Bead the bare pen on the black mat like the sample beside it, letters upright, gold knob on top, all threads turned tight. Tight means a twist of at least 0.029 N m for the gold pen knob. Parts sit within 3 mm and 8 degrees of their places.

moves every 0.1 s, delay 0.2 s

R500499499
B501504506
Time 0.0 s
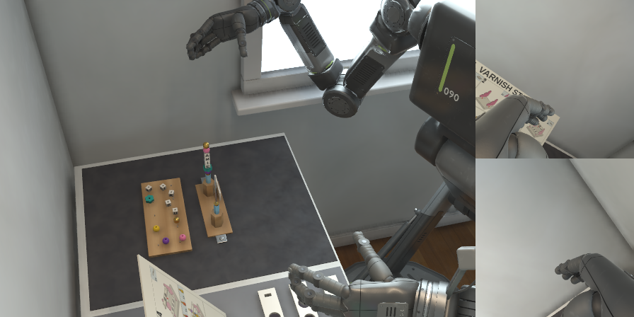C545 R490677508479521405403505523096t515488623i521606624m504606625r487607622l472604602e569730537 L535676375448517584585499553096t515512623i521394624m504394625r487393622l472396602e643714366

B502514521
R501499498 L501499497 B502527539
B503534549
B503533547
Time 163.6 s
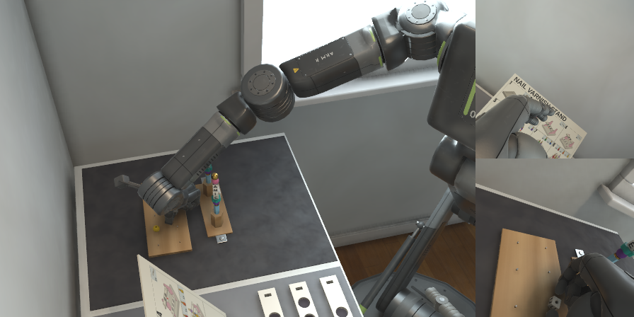C545 R463771473494600502533500595011t517529606i518565607m506543574r490540566l478539560e517687484 L559676348436517574575499566096t515512623i521394624m504394625r487393622l472396602e667714357

Rt500505500i500495500
hold
Ri500495500
Ri500495500
Rt500501500i500495500
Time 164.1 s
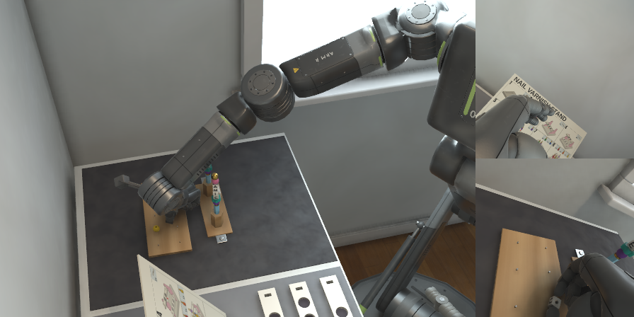C545 R463771473494600502532500595005t517533606i518562608m506543574r490540566l478539560e517687484 L559676348436517574576499566096t515512623i521394624m504394625r487393622l472396602e667714357

Rt501502500i501495500
Rt500500499i500499499m500501499r500500499l501500499
R501498500500499500500t501502498i501498498m500500497r500500497l501500497
R501499500500494501500m500500497
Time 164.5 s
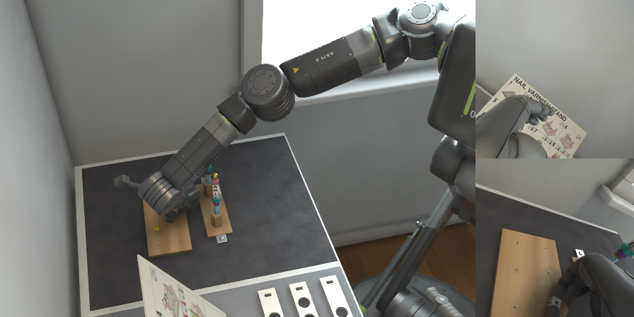C545 R463771473494600502532500595002t517533607i518558608m506543574r490540566l478539560e517687484 L559676348436517574575499566096t515512623i521394624m504394625r487393622l472396602e667714357

R501499501501488501500t500504499i500497499m500500497r500500497l500500497
R502499502501485500500i500496499m500500497r500500497
R502499501500485500500m500500497r500500497l500500498
R501499500499485500500m500500497r500501498l500501498
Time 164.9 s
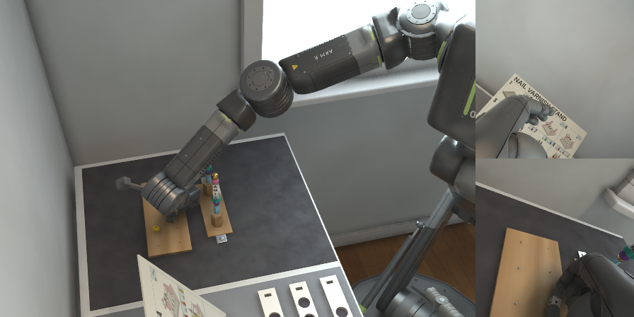C545 R463771473493600502524500597001t518534606i519558608m506543571r490540563l479540557e517686487 L559676348436517574576499566096t515512623i521394624m504394625r487393622l472396602e667714357

R501499500500485500500
R501499501500486500500e497492512
R500499501500486500500t501502499m500501499r500501499
R501499501500486500500
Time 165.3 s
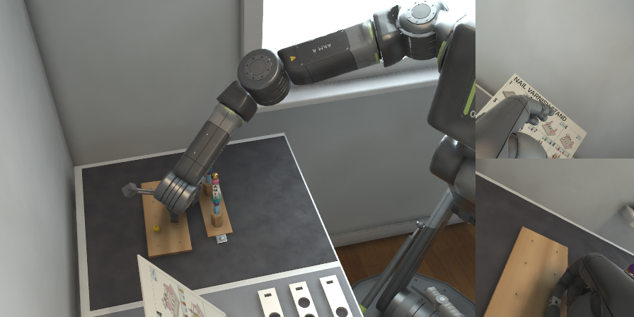C545 R463771474493600500503500600001t517534606i518557608m506543567r490541560l478541554e516684494 L559676348436517574576499566096t515512623i521394624m504394625r487393622l472396602e667713357

R501499500500486500500
R501499500500491500500
hold
hold
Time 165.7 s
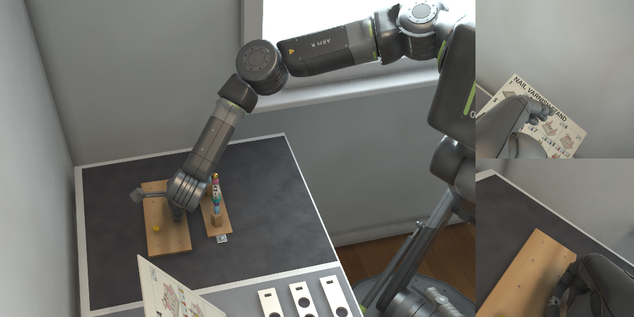C545 R463771474493600499482500598002t518534606i518557608m506544566r490541560l478541554e515681499 L559676348436517574576499566096t515512623i521394624m504394625r487393622l472396602e667714357

Rt500502499i501497498
R501498501t500501500i500499500
Rt500499500i500501500
Rt500498500i500501500
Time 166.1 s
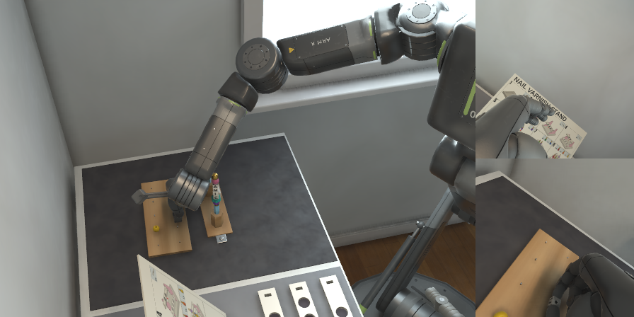C545 R463771474493600499480500598002t518534606i519557608m506544566r490541560l478541554e515681500 L559676348436517574575499566096t515512623i521394624m504394625r487393622l472396602e667714356

Rt500498500i500502500
Rt500497500i499503500
Rt500495500i499507500m500500501r500500501l500500501
Rt499493500i499509499m500499504r500500502l500499502
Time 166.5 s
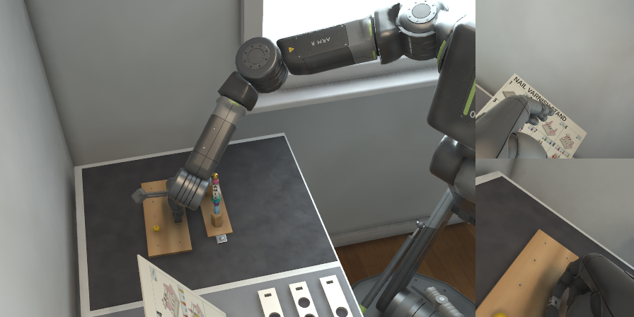C545 R463771474493600499480500598005t518532606i518559608m506544566r490541560l478541554e515681500 L559676348436517574576499566096t515512623i521394624m504394625r487393622l472396602e667714357

Rt499496500m500500505l501498503
Rm500500505r500500502l501499503
Rm500500504r500500502l501499502
Rr500500502l500500502
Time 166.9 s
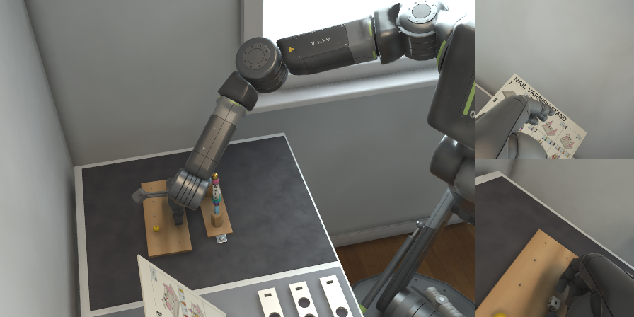C545 R463771474493600499480500598016t517525606i517568608m506544571r490541562l479539557e515681500 L559676348436517574576499566096t515512623i521394624m504394625r487393622l472396602e667714357

R501497500r500500502
R501490500m500500501r500500502
R501479500l500500501
R501467500r500499501
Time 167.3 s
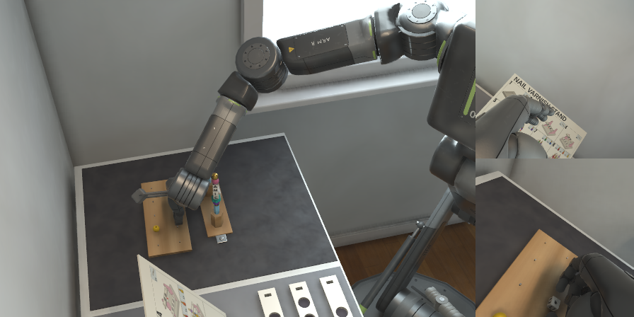C545 R463771474493600499480500598016t517525606i517569608m506544574r490541564l479539559e515681500 L559676348436517574575499566096t515512623i521394624m504394625r487393622l472396602e667714356

R500458500r500499501
R500450500
R501447500e498475517
R501445500500499501500e498474516
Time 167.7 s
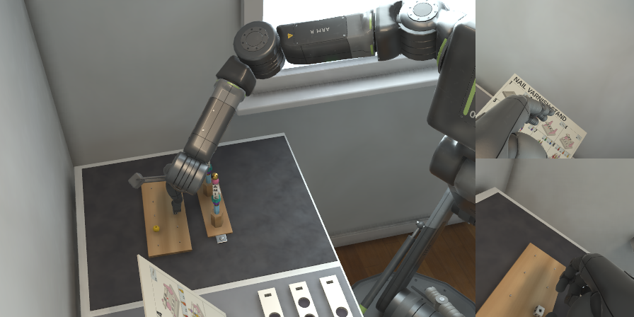C545 R463757474493600499480500598016t517525606i517569608m506544574r490540566l478539560e513675505 L559676348436517574576499566096t515512623i521394624m504394625r487393622l472396602e667714356

R501447500499499501500e500477516
R502454500498497505500e502482519
R504463500496494509500e505485524
R510470499495491513500
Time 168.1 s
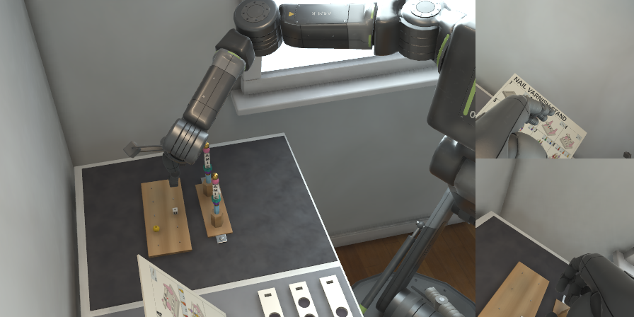C545 R463735474492600497479501598016t517525606i517569608m506544574r490540566l478539560e513665512 L559676348436517574576499566096t515512623i521394624m504394625r487393622l472396602e667714356

R516473497494490514500
R525482494494489514500
R530491492493489515500
R532498492493490515500
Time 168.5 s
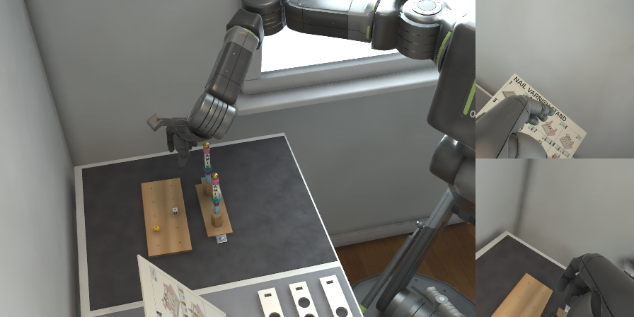C545 R467723473475596488466503594016t517525606i517569608m506544574r490540566l478539560e516660523 L559676349436517574576499566096t515512623i521394624m504394625r487393622l472396602e667713357

R532501492494490515500
R531503492494490514500
R530503492494490513500
R523502494495493510500
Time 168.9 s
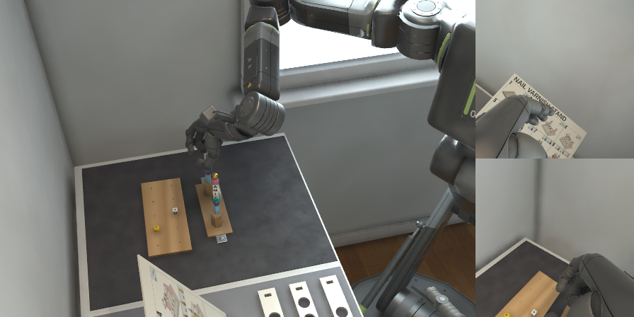C545 R479722469457587474451502587016t517525606i517569608m506544574r490540566l478539560e520660532 L559676349436517574576499566096t515512623i521394624m504394625r487393622l472396602e667714357

R517501495497495507500
R509500497
R503499499499499501500
hold
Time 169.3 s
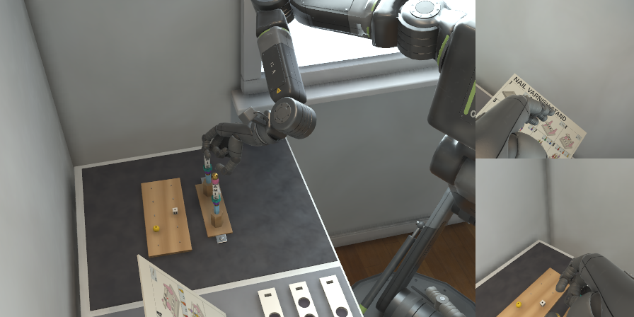C545 R487723466449579465443500582016t517525606i517569608m506544574r490540566l478539560e521662535 L559676349436517574576499566096t515512623i521394624m504394625r487393622l472396602e667714357

R501499500
hold
Re502507502
Re504512504
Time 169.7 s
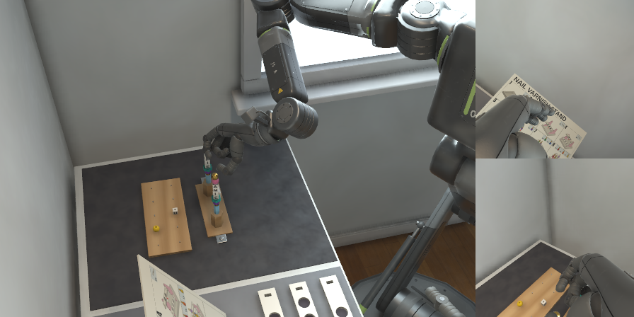C545 R488723466449578464443501582016t517525606i517569608m506544574r490540566l478539560e521662535 L559676349436517574576499566096t515512623i521394624m504394625r487393622l472396602e667714357

Re505514505
Re505513504
Re505514504
Re505513504
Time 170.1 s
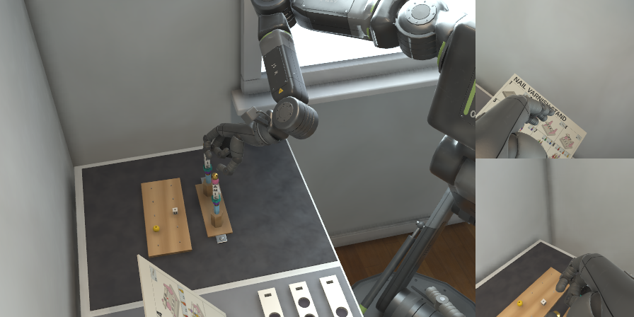C545 R488723466450579464443501582016t517525606i517569608m506544574r490540566l478539560e523666536 L559676349436517574576499566096t515512623i521394624m504394625r487393622l472396602e667714357

Re505514503
Re506515503
Re507517503
Re508518503
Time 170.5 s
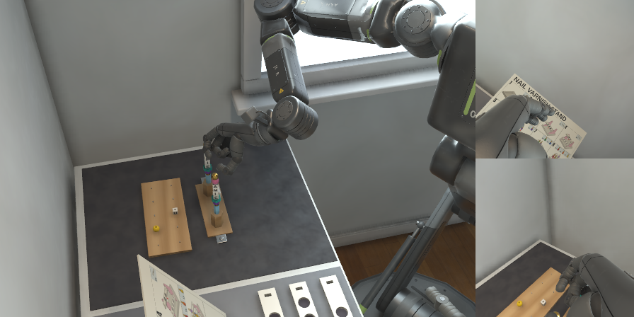C545 R488723466450579464443501582016t517525606i517569608m506544574r490540566l478539560e525671538 L559676349436517574575499566096t515512623i521394624m504394625r487393622l472396602e667714356

Re508519502
Re509521502
Re511523501
Re513526500
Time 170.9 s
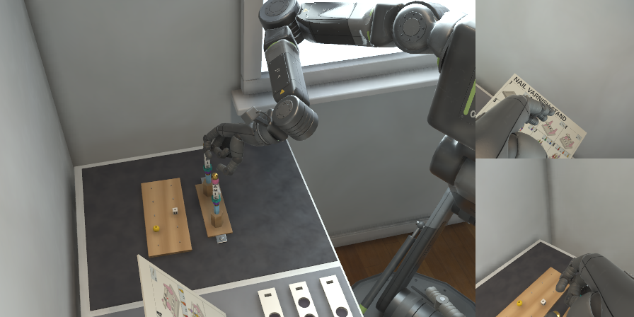C545 R488723466450579464443501582016t517525606i517569608m506544574r490540566l478539560e528679539 L559676349436517574575499566096t515512623i521394624m504394625r487393622l472396602e667714356

Re515529499
Re517532497
Re520534495
Re522536492
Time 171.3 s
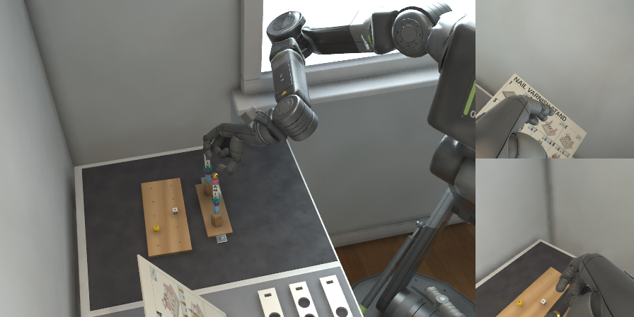C545 R488723466450579464443501582016t517525606i517569608m506544574r490540566l478539560e533689539 L559676349436517574575499566096t515512623i521394624m504394625r487393622l472396602e667714356

Re524537489
Re525537486
Re527537483
Re528536479
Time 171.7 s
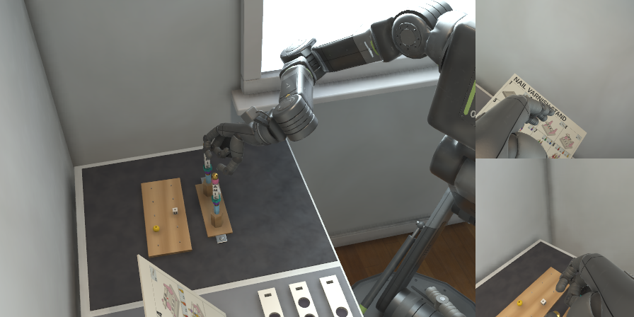C545 R488723466450579464443501582016t517525606i517569608m506544574r490540566l478539560e542704536 L559676349436517574576499566096t515512623i521394624m504394625r487393622l472396602e667714357

Re529534476
Re530532473
Re530529470
Re528525469
